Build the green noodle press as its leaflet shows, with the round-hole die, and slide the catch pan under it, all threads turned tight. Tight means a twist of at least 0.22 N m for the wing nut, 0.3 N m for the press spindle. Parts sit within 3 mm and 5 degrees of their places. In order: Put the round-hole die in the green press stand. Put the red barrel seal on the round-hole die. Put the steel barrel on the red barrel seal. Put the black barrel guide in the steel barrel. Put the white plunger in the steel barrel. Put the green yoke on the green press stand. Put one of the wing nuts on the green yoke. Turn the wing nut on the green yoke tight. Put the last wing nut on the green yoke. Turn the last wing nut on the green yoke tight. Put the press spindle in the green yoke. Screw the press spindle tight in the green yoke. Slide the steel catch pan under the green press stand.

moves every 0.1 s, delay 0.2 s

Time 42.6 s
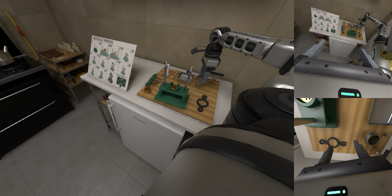C543 R577581381500600500522500598066e600526313 L408476255544549575586500449110e386513180 E458543

B544499479
R499501501 B554499474
B558498472
L500500501 B557498473
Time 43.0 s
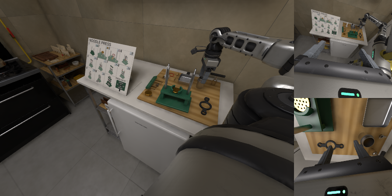C543 R577581381500600500522500598066e600526313 L408476255544549575586500450110e386513180 E458543

B550499476
B539500481
R500499499 B525500487
B511500496
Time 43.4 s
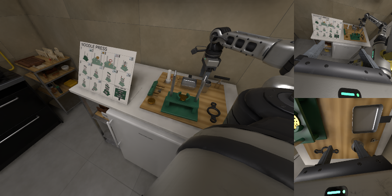C543 R578581381500600500522500598066e601526312 L408476255544549575586499449110e386513180 E458543

B507500511
B514500529
R498500501 L498501499 B526501546
R495501503 B534502558
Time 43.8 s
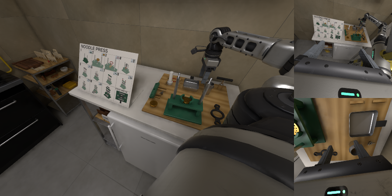C543 R577581381500600500522500598066e599527314 L408476255544549575586500449110e385513181 E458543

L497501501 B538502564
B536502561
B530501552
B522501537
